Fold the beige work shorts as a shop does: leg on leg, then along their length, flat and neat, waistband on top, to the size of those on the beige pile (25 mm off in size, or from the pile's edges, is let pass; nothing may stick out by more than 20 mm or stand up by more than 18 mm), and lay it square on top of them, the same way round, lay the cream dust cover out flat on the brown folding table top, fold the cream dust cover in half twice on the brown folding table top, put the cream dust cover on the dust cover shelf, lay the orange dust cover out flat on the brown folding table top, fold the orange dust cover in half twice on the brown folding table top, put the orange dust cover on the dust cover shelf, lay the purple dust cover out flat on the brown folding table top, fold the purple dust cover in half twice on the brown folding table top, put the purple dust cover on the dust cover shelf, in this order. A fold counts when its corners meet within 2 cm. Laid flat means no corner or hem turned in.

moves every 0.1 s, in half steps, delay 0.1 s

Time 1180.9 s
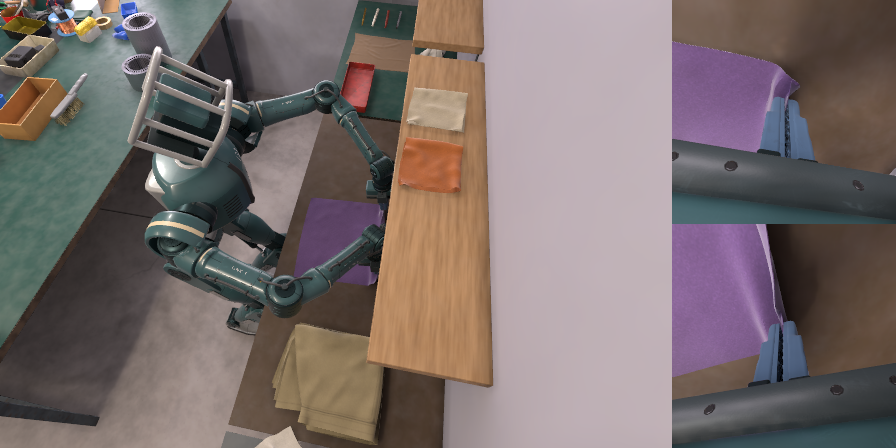C559 R535776370517599497598483486002e470712322 L544776434516599498598484486002e493700493

R474464503498500489500 L472464504497500488500e485468530
R472464504498500489500 L472466504498500489500e485466525
R471464505498500489500 L471466505499500491500
R470464504499500491500e486474480 L471466505499500491500
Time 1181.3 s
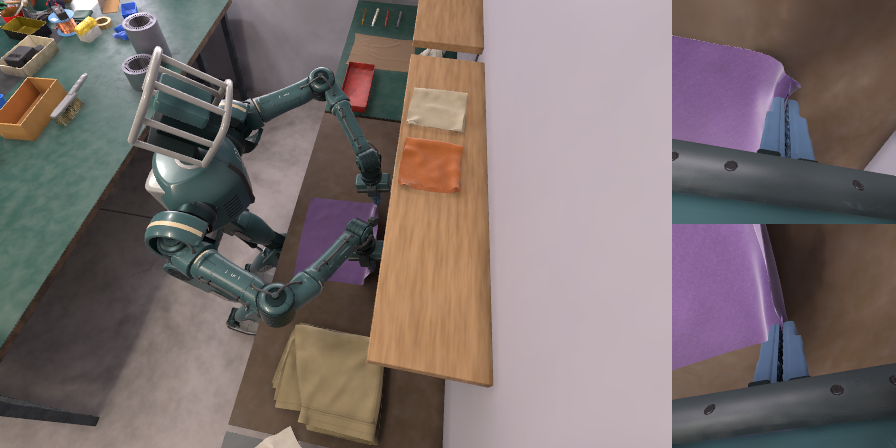C559 R529768371526597496596474487002e467707315 L538768434524597497596476487002e490693499

R470464504498500492500e484472479 L471468505499500491500
R468466505499500494500 L470470504499500494500
R470470504500500496500 L470472504500500496500
R472472504 L472474504500500496500
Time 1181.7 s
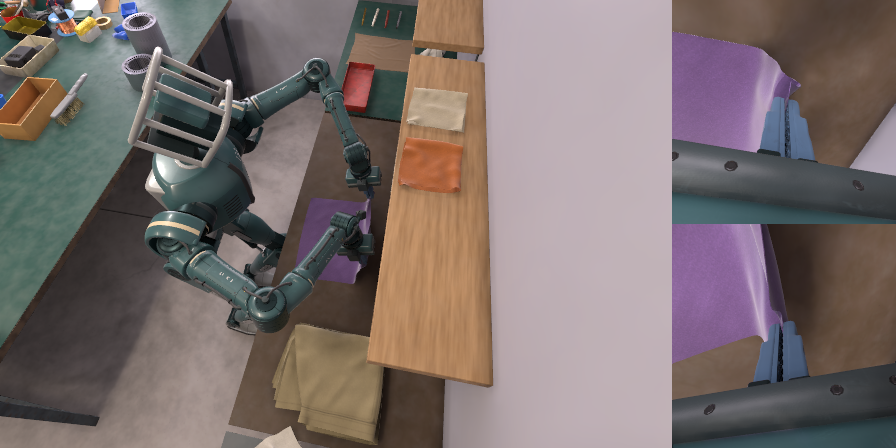C559 R522759372531595496594468487002e464702311 L530761435530595496594470487002e486689504

R476478502499500498500 L479478503
R483484503 L483484503
R491490501499500498500 L489492502500500500500
L496498500
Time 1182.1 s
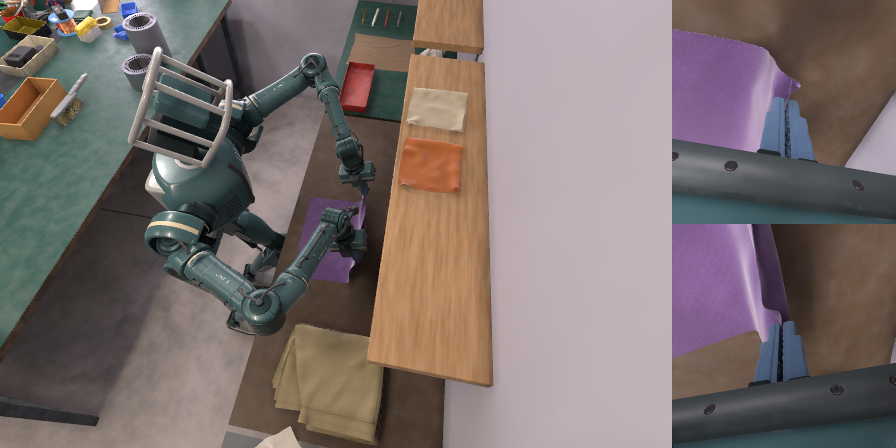C559 R519756372532595495594467487002e462700310 L527758436531595496594469487002e485687506

R500500500
hold
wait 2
B496499500
B483499500
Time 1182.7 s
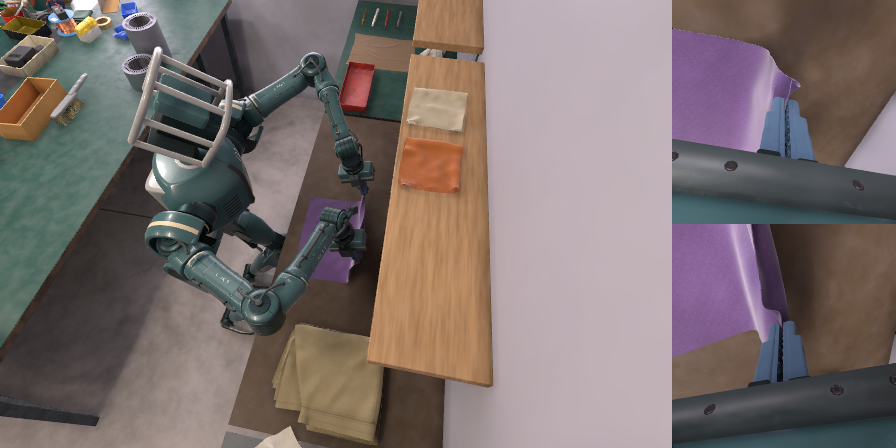C559 R518756372532595495594467487002e462700310 L527758436531595496594469487002e484687506

B468499500
B459499500
B461499500
B472500500
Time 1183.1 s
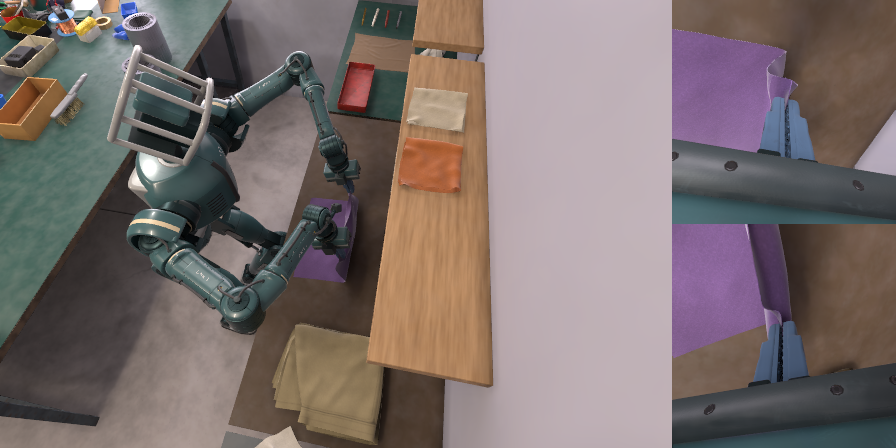C559 R503756374533594495594467487002e447700312 L511757438531595496594469487002e469687509

hold
L503502501500500500500
hold
hold
